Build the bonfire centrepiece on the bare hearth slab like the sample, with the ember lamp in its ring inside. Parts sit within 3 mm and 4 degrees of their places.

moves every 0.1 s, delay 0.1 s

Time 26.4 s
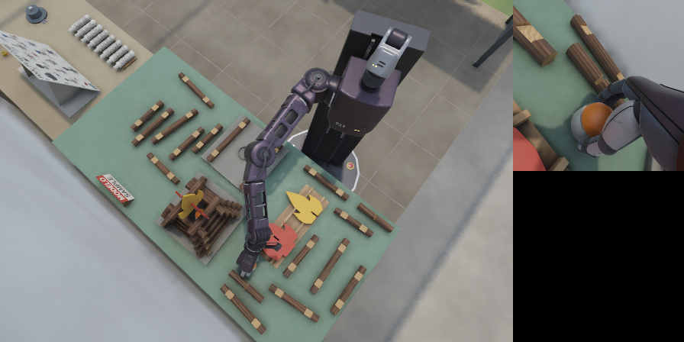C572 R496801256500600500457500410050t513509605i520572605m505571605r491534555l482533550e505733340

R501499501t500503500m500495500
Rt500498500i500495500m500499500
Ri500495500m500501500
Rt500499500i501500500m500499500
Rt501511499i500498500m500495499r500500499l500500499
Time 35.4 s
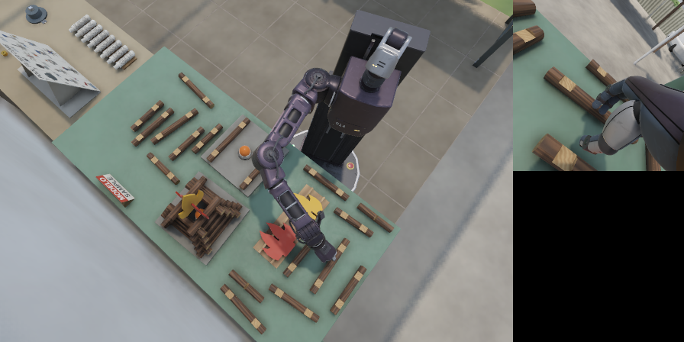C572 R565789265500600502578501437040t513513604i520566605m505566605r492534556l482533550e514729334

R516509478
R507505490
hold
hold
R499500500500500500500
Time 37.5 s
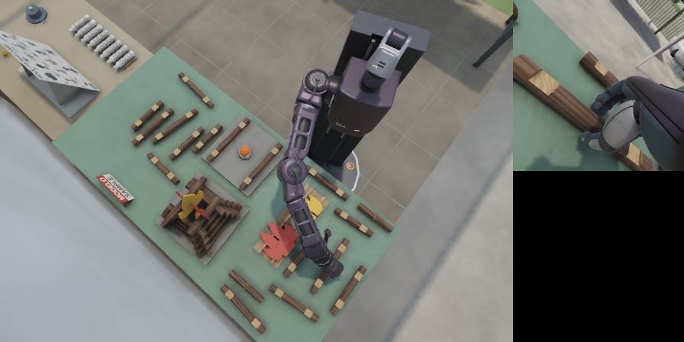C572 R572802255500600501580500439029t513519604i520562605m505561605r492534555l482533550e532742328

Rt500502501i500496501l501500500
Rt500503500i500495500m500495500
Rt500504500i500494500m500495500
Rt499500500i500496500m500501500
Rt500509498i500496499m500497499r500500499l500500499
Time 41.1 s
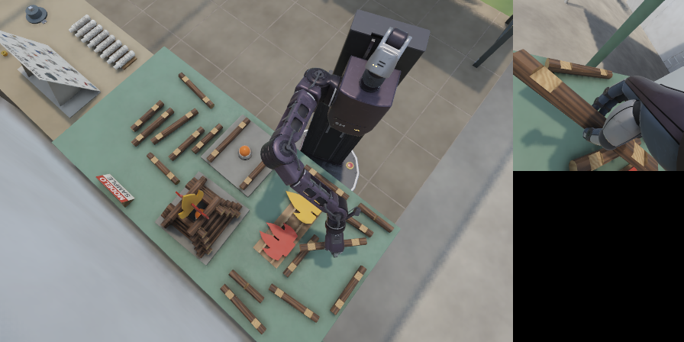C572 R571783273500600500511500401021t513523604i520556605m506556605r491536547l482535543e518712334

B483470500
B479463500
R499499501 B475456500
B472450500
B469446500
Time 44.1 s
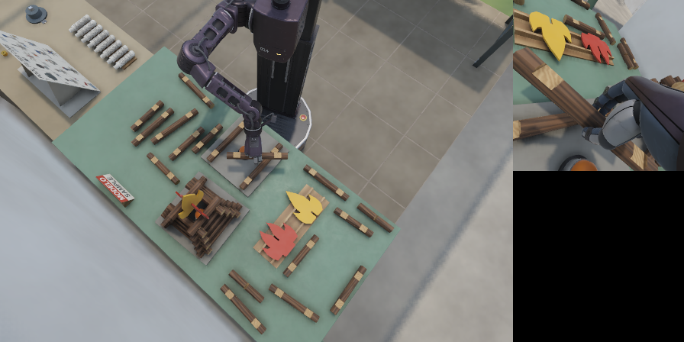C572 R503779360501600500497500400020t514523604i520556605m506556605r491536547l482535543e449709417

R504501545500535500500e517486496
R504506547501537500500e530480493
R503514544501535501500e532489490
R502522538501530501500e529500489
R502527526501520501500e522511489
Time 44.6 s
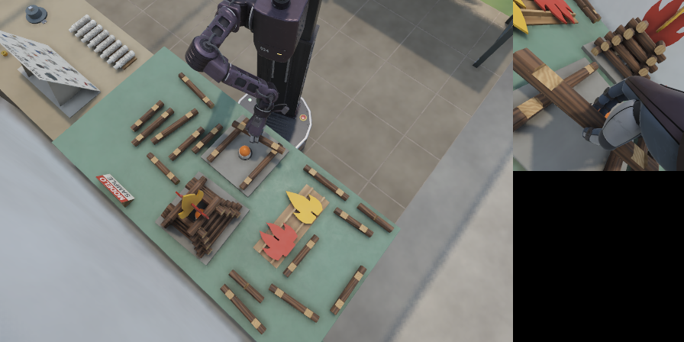C572 R504783380501600500447500415020t514523604i520556605m506556605r491536547l482535543e458704415

R501526514501511501500e514512492
R501516506e508510495
R501506502500501500500e504504498
hold
hold
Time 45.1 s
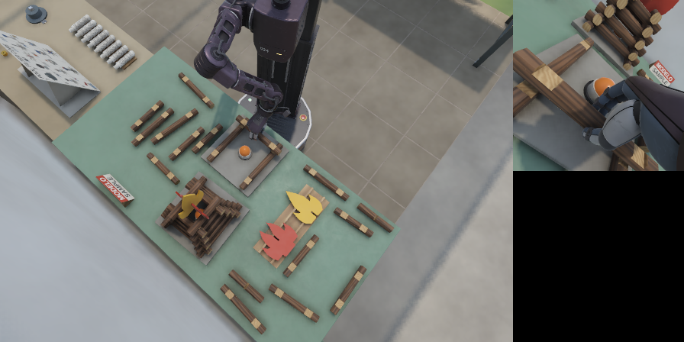C572 R504791385500600500435500424020t514523604i520556605m506556605r491536547l482535543e465708411

R500505501500498500500
R501510501500496500500
R501513500
R501511500t500521493i499488496
hold
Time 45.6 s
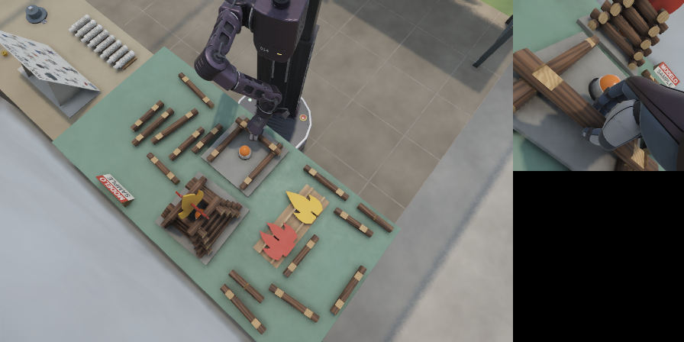C572 R504795385500600500438500422020t514523604i520556605m506556605r491536547l482535543e464711411

R501502501
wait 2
R500500501t501516495i499491498m499493498
R500499501t500506499i500497500m500497500
Rt500499500i500501500m500501500
Rt500497500i500503500m500503500
Rt500495500i500505500m500505500
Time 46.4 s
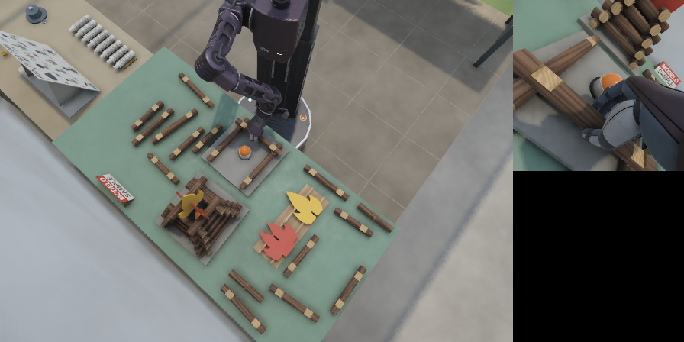C572 R504796385500600500438500422025t514521604i520558606m506558605r491536547l482535543e464712411

Rt499491500i500509500m500509500r500499503l500499503
R501499500t499493500i500507500m500507500
Ri499504500m500504500r500498506l501498505
R501497500t500499500l500500503
R501486501r500500503
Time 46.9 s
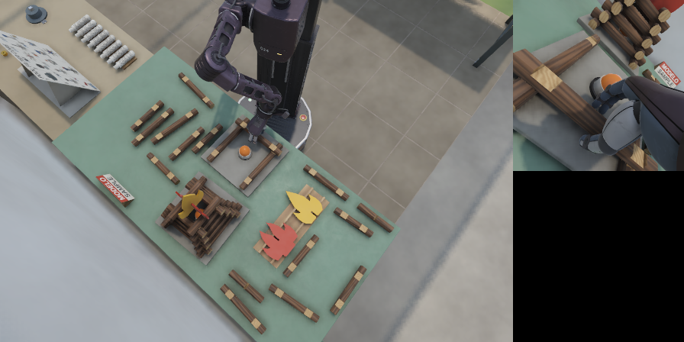C572 R504795385500600500438500422040t513513604i520566606m506566605r491534552l482533547e464711411

R498475501499498500500r500500502l500500501e500472508
R487470503499494500500l500500501e491461515
R472473506500488500500r500500502e471464523
R453482508501480500500l501500501e441479533
R439491510501474500500e422494545
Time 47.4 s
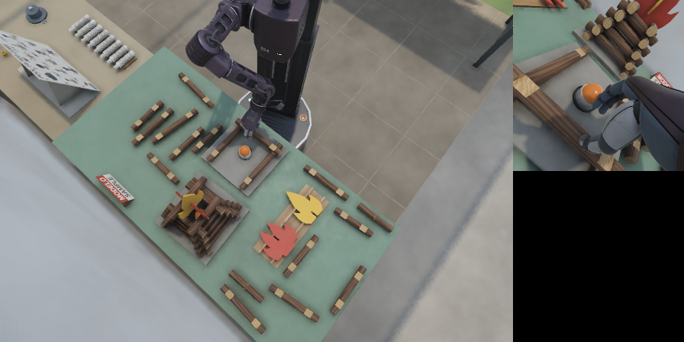C572 R497784386500600499447500415040t513513604i520566606m506566605r491534555l481534549e459699416

R432498513500471500500e411513560
R433501514500471500500e411529575
R433503513500471500500l500499501e423537586
R432503512500470501500e442535588
R437503512500472501500e466521573
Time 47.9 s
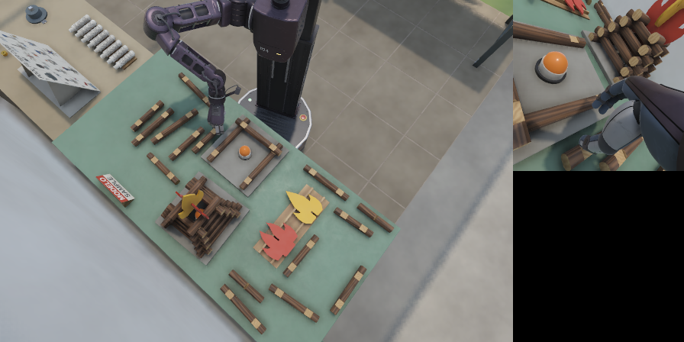C572 R460784392501600500500500400040t513513604i520566606m506566605r491534555l482533550e414709456

R443503511500474501500
R449501509500477500500e493497536
R455501506500480500500e494505528
R457501506500481501500e493519525
R456504507500480501500e493530522
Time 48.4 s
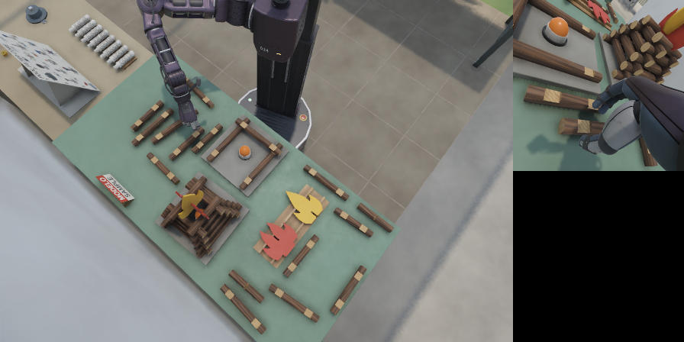C572 R436785396501600501534500406040t513513604i520566606m506566605r491534555l482532550e409711473

R450507509500477500500e495532514
R450511510500476500500e497527505
R462514507499481500500
R478516504499488500500
R491511502
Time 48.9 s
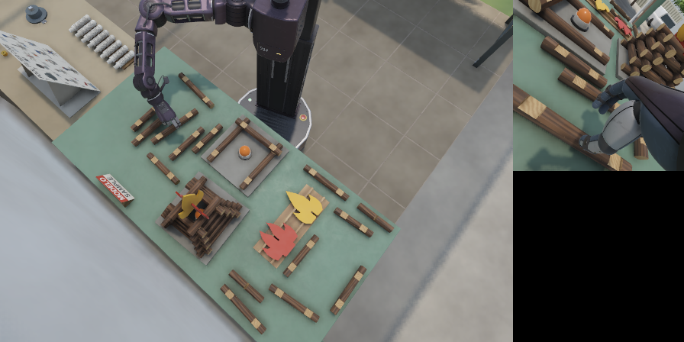C572 R414790400501600500563500422040t513513604i520566606m506566605r491534555l482532550e407724478

hold
hold
hold
hold
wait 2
R501499499
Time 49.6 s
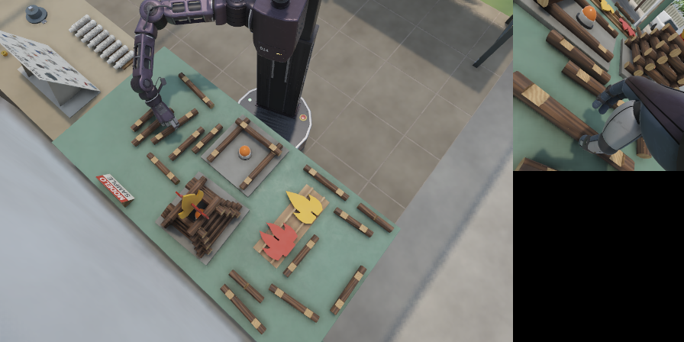C572 R412792400500600500565500424040t513513604i520566606m506566605r491534555l482532550e407726477

hold
hold
hold
R501510501t500502500i500499500m500499500
R502520502500500501500t500508499i500496499m500496499r500500499l500500499
R501525502t500503500i500497500m500497500r501500500l501500500
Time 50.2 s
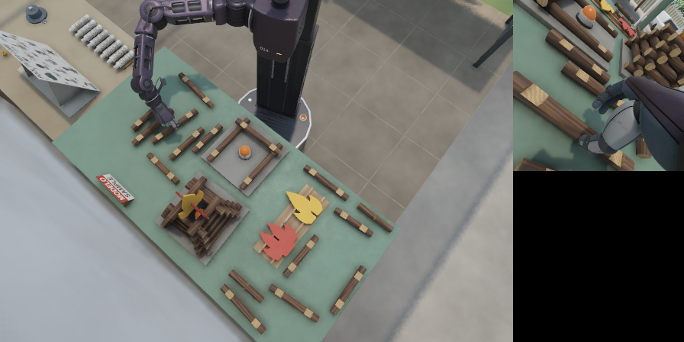C572 R412793400500600500565500424040t513513604i520566606m506566605r491534555l482532550e407726477

R501522502t500506499i500496499m500497499r500500499l500500499
R501515501t500502500i500496500m500496500r500500501l500500501
R501508500t500503500i500495500m500496500
Rt500502501m500496501
Ri500496500m500496500
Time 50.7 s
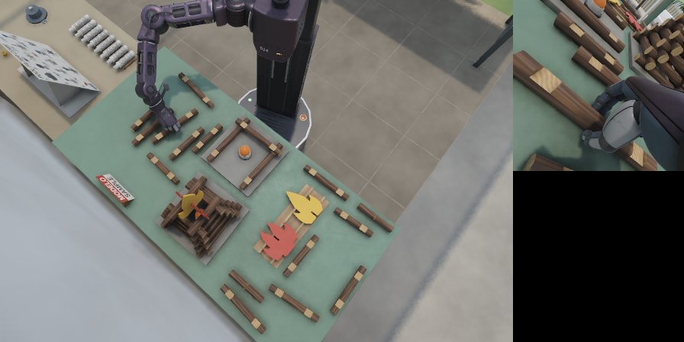C572 R412803401500600500565500424026t513520604i520559605m506559605r492534556l482532550e407730475

Rt500503500i500495500m500496500
Rt500502500m500495500
Rt500507498i500498499m499498499r500500499l501500499
Rt501516496i499495498m499495498r500500497l501500498
Rt502524492i499491497m499491496
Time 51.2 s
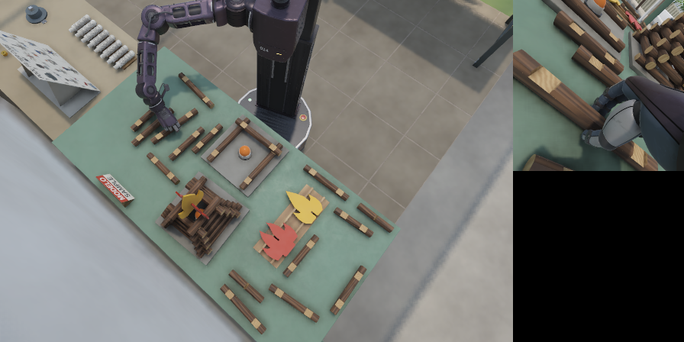C572 R412803401500600500565500424023t513520605i520556606m506556606r492534556l482532550e407730475

Rt502522493i499490497l501500498
Ri499488497m500489496r500500498l501500498
R502493500r500500498
R502482500r500500498l500500498
R508473496500504500500
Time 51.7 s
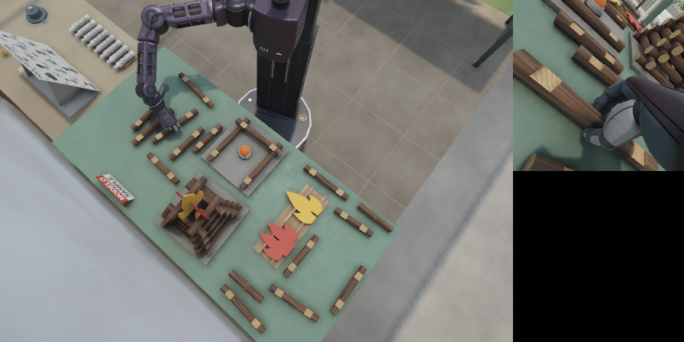C572 R412802401500600500565500424021t513523604i520556605m505556605r492534552l483533547e407730475

R518468488500511500500r500500498l500500498
R530471478501518500500
R539476470500524501500
R543481468500527500500r500501498l500501499
R544484468500527500500e507482470
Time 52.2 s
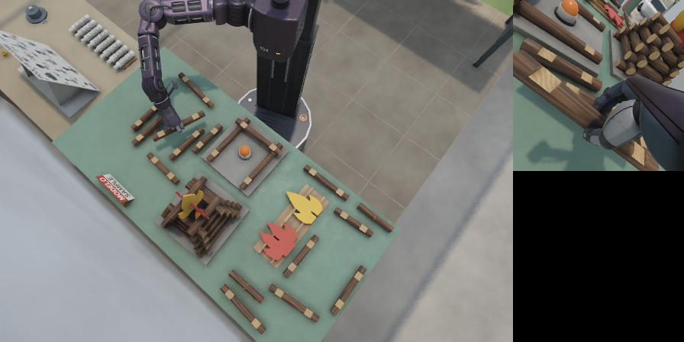C572 R422789393499600501547501412021t513523604i520556605m506556605r492534550l482533545e407723474

R542487470500526500500e507494470
R544487467499528500500e510501463
R548486464499532500500r500501499l500501499
R552485460499534500500
R553485459498534500500
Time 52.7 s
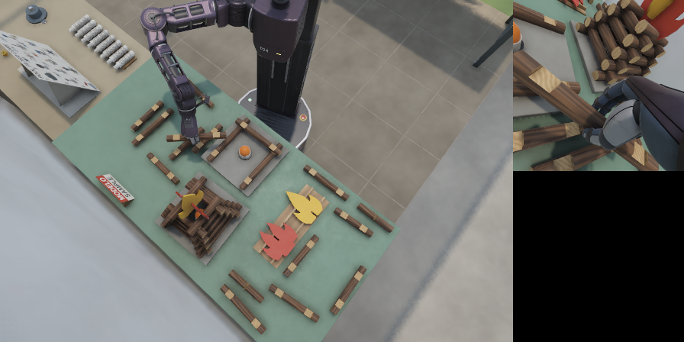C572 R444783377500600502502502400021t513523604i520556605m506556605r492535548l482534544e412718456

R553489460499534500500e546493434
R553494461499534500500r499501499l500501499e557490435
R548507466500530500500e563489442
R538521473499524501500e557500455
R524529482499517501500e542510470
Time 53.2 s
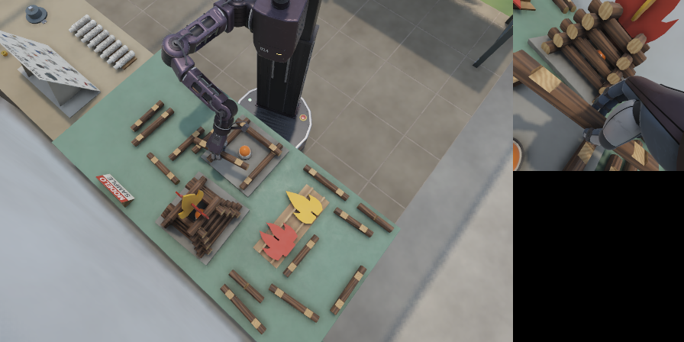C572 R469780357501600501448501415021t513523604i520556605m506556605r491536547l482535543e436714424

R512529492499509500500
R504521498
hold
hold
hold
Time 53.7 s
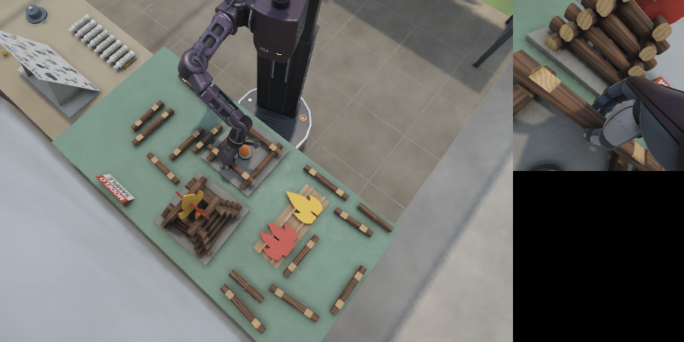C572 R476791352500600501435500424021t513523604i520556605m506556605r491536547l482535542e448720416

R501505500
R501510499499501499500
R501512499
R501510500
R501506501
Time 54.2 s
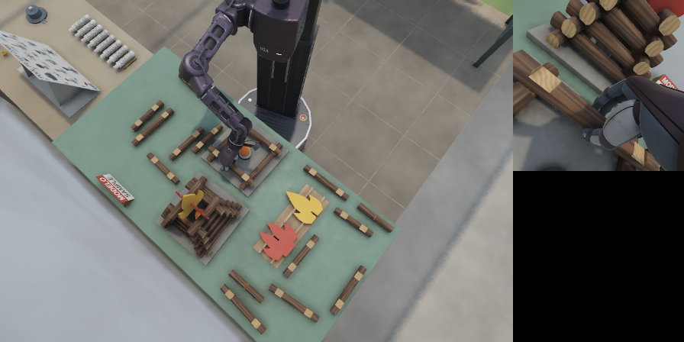C572 R476795352501600500435501424021t513523604i520556605m506556605r491536547l482535542e448722416

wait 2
R501500501t501511497i499494498m500495498
R501499501t499500500i500499500m500499500
Rt500498500i500502500m500502500
Rt500496500i500504500m500504500
R501499501t500491500i500510500m500510500r500500501l500499501
Rm500508500r501497503l501497503
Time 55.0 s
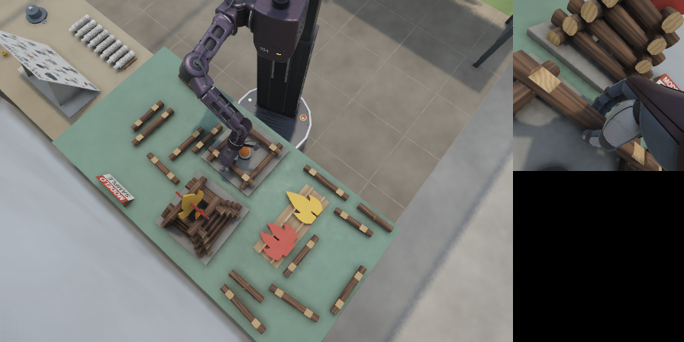C572 R476796352501600500435500424026t513520604i520558605m506558605r491536547l482535542e448723415

Rt500495500i500505500r500499504l500499503
Rr500499503l501499505
R501497500r500501504
R501487500r500499504l500499503
R500477501r500499504l500499502
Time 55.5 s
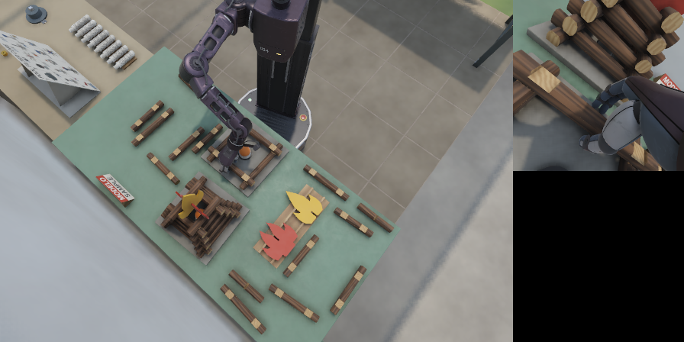C572 R476795352501600500435500424041t513513604i520566605m506566605r492535552l482533548e448722416

R493472506500496501500l500500502
R483474511500490502500e479476516
R467481519500482503500
R453489526500476505500
R446497531500473505500
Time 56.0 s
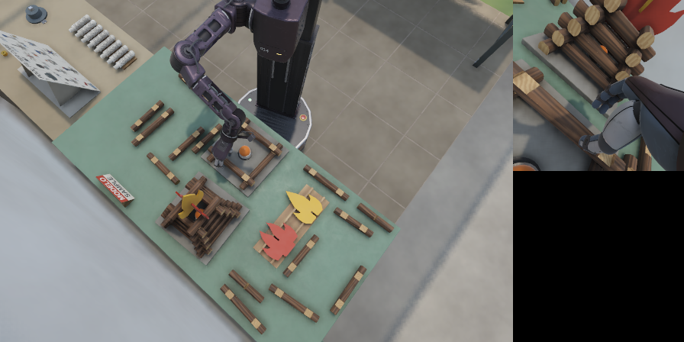C572 R466784357498600499449498414041t513513604i520566605m506566605r492533555l482533550e434713427

R445502532500472505500
R445504533500471505500
R446504533500471505500e461513562
R445504532500471505500e468515562
R445505532500471505500e477512556
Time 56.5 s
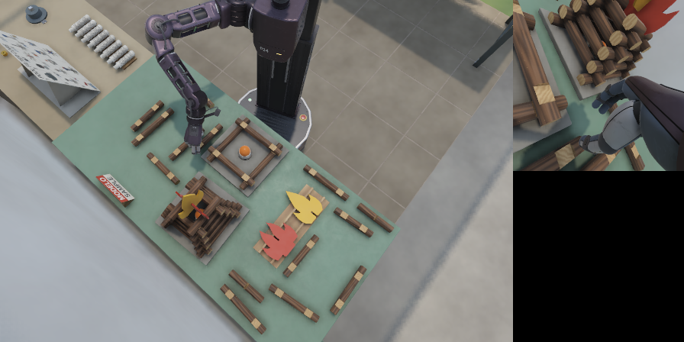C572 R438785373490599496496495400041t513513604i520566605m506566605r492533555l482533550e412717456

R450504529500473505500e486506544
R455503526500476505500e490508537
R458503523500477505500e492518533
R456504524500477505500e494525530
R454505527500475505500
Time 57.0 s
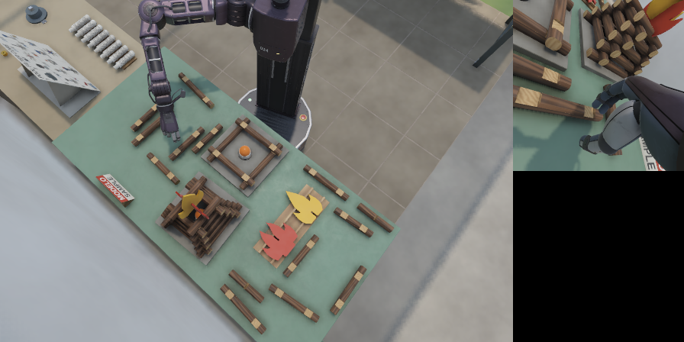C572 R416787385486599490534496406041t513513604i520566605m506566605r492533555l482533550e407721472

R452505528500474505500
R452505528499473505500
R461507523499478504500
R473507516499484503500
R487505508500491502500
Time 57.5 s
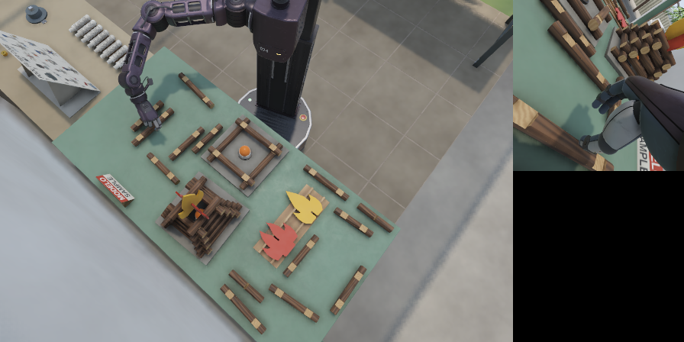C572 R392790398484597483569499428041t513513604i520566605m506566605r492533555l482533550e407730479

hold
hold
R501499500
hold
R500504501t500503500i500498500m500499500
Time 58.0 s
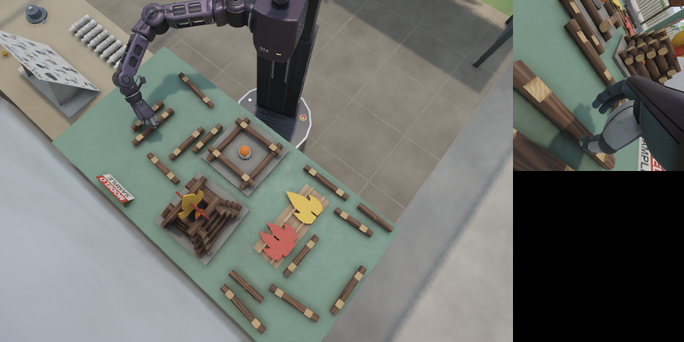C572 R389791400484597482575500433041t513513604i520566605m506566605r492533555l482533550e407731477

R501515502t501510499i499495499m499495499r500500499l500500499
R501523502501501501500t500504500i500498500m500498500r500501500l501500500
R501526501t501511498i500494499m500494499r500501499l500500499
R501521501t499503500i500496500m500496500r500500501l500500501
R501513501i500496500m500496500
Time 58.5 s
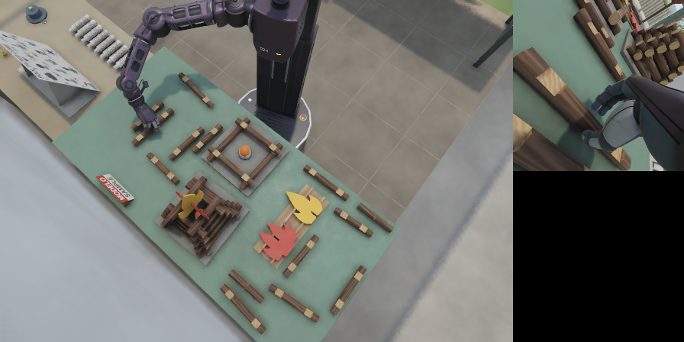C572 R388801400483597483574501433025t513523604i520559605m505560605r492534555l482533550e407735475

Rt499496501i500497501m500496501
R501501500i500502500m500496500
Rm500495500
Rt501500500i500500499m500499500l500500499
Rt501509498i500494499m500497499r500500499
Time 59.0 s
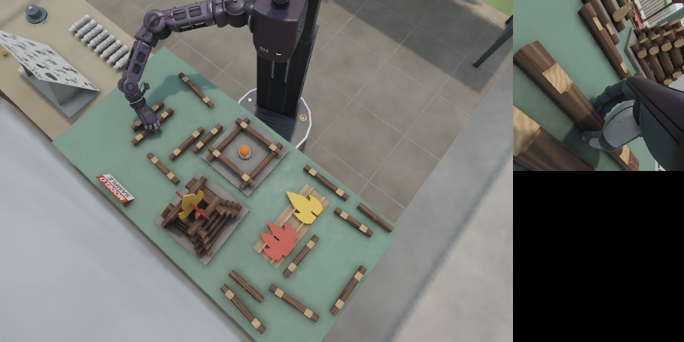C572 R388803400483597483574501433027t512519604i520560605m505556605r492534556l482533551e407736475

Rt502518495i499489498m500494497r500500497l501500498
Rt502523493i499488498m499490496l501500498
Rt502520494
Rt502520494m499489496r500500498l501500498
R501498500i499490497r500500498
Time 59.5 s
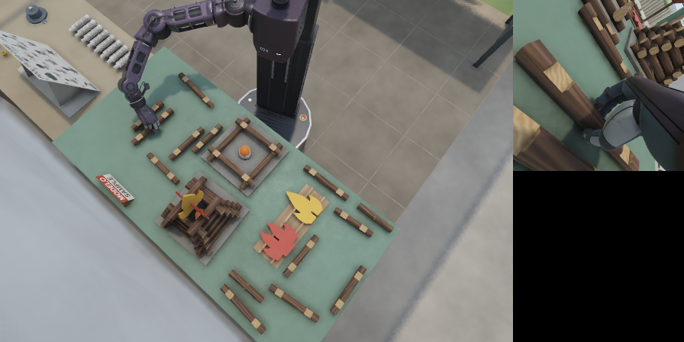C572 R388803400483597483574501433021t513522604i520556605m505556605r492534553l482533548e407736475

R501490500r500500498l500500498
R503481500r500500498l500500498
R515476498
R529476495r500500498l500500498
R545480491e498487509
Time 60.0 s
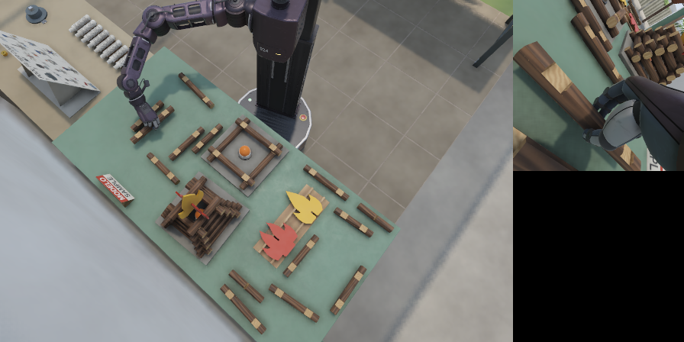C572 R392796399483597483574501433021t513522604i520555605m505555605r492533550l482533545e407733477

R556484489e499488506
R563487487500499499500m500490496r500501499l500501499e499489500
R565489487
R564490486
R564490487
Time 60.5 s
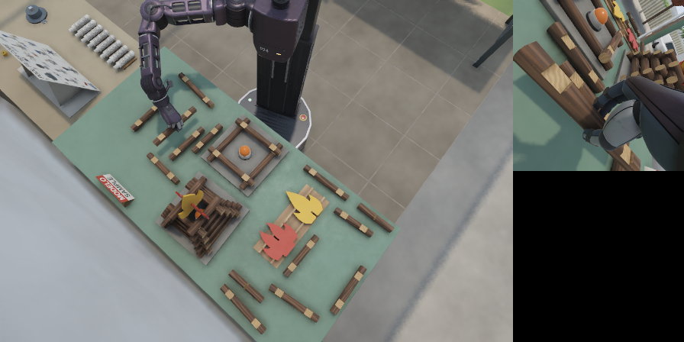C572 R420789394483597483575501433021t513522604i520555605m505555605r492534548l482534544e406728479

R565490487500499500500r500501499l500501499
R565490487e505490470
R565490486e507489466
R564491486e510490462
R563494487i498490497r499501499e513495459
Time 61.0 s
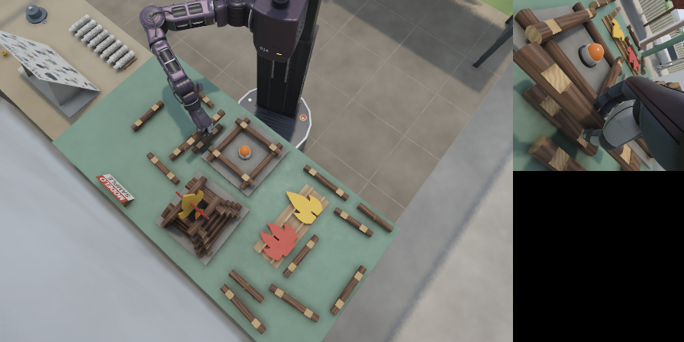C572 R454784386483597483575502434021t513522604i520555605m506555605r492535548l482535543e410723462

R560496488499499499500e515498460
R547503491
R531509494
R515508498
R506503500
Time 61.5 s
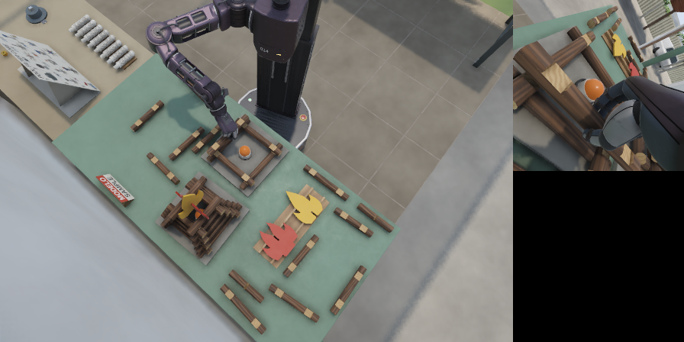C572 R474785382484597482576501435021t513522604i519555605m506555605r491536547l482535543e415723448

hold
hold
hold
R502505499501499500500
R502511499502499499500
R502514499502499499500
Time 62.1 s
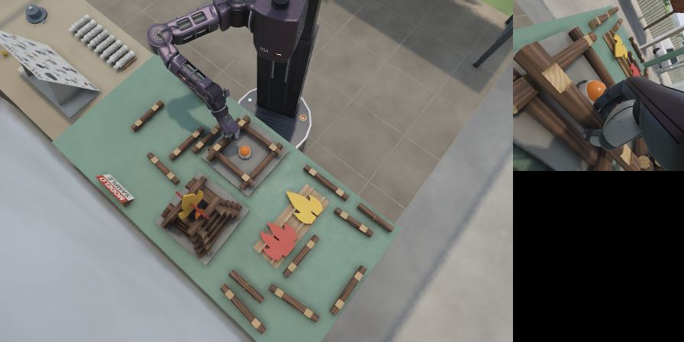C572 R475788382485597483577501436021t513522604i519555605m506555605r491536547l482535543e416725446

R501512500
hold
R501502501
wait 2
R501500500t501516496i499492498m500493498
R501499500t500505499i500497499m500498499
Rt500499500i500501500m500501500
R501499500t500497500i500503500m500503500
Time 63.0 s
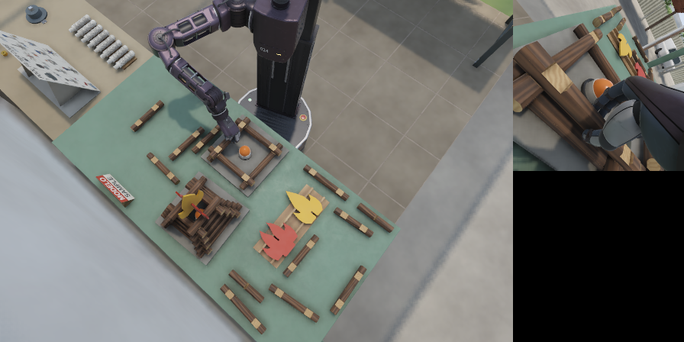C572 R475791382485598484577501436022t512521604i519556605m506556605r491536547l482535543e417727446

Rt500495500i500505500m500505500
Rt500492500i500510500m500510500r500500503l500499503
Rt500494500i500507500m500508500r500499503
Rr500498506l501498505
R501497501t500499500r500499503l500500503
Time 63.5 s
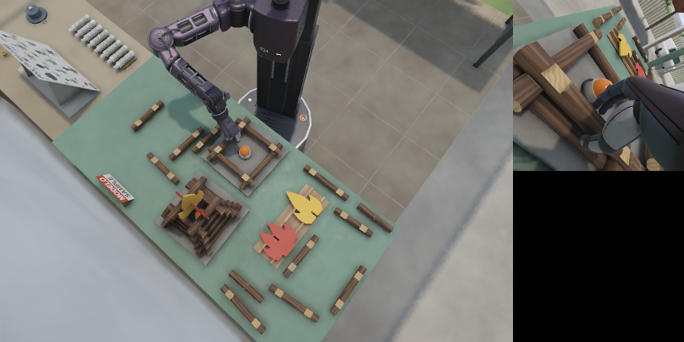C572 R475791381485598484577501436040t512513604i519565605m506566605r491535550l482534546e417727446

R501488501r500500503
R500477502500501500500r500500502l500500501
R493473507500505499500l500500501
R482476514500511499500r500500502e489487524
R467483525500519497500l501500501e483493541
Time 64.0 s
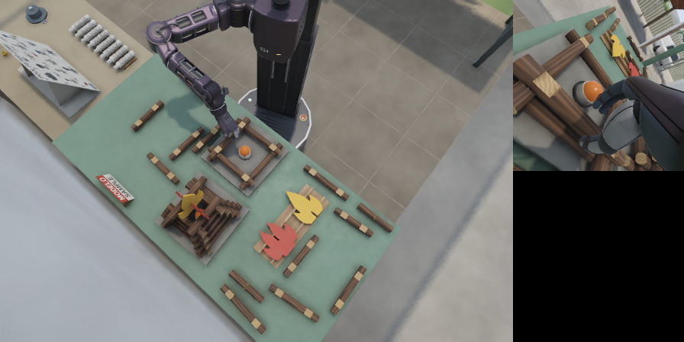C572 R473782383485598484574500432041t512512604i519565605m506566605r491534554l481534548e415723448

R455489534500526496500r500500501
R448494540500530496500
R446497541500531496500
R447500541501532496500l500499501
R447500540501532496500
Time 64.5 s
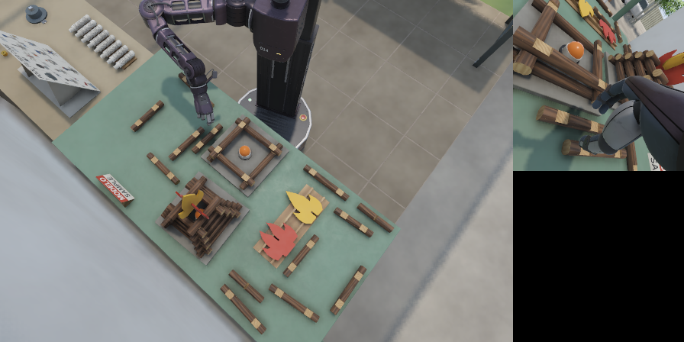C572 R446778403487599491530496405041t512512604i519565605m506566605r491534555l482533549e406725483

R446500540501531496500
R445500541500531496500
R446500541500531496500
R446499540500532496500
R446499540501532496500e519510544
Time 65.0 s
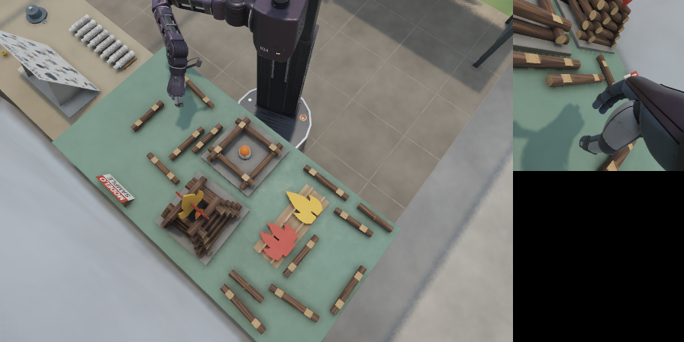C572 R419778423492600497476495403041t512512604i519565605m506566605r491534555l482533550e412729512

R446500540501531496500
R447500539500530496500
R450500537500529496500
R460500530501524497500
R471499521501517498500
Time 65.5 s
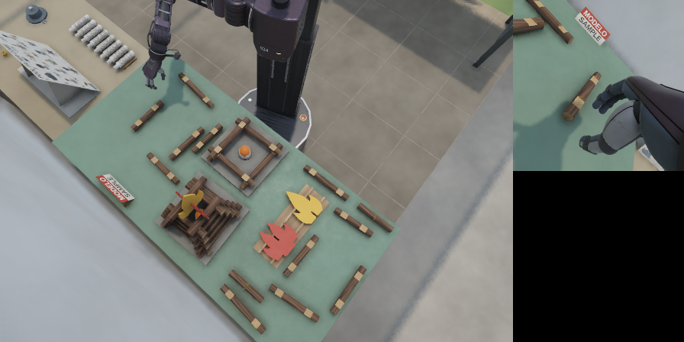C572 R396778441499600499435499424041t512512604i519565605m506566605r491534555l482533550e418732525

R485499510501509500500
hold
R500500499
hold
hold
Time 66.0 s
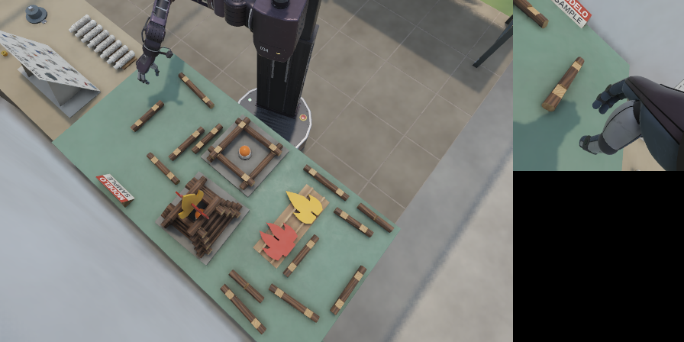C572 R390778445499600500427500432041t512512604i519565605m506566605r491534555l482533550e420732528

hold
hold
R500500499
R500500498
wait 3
B500503500
B499510500
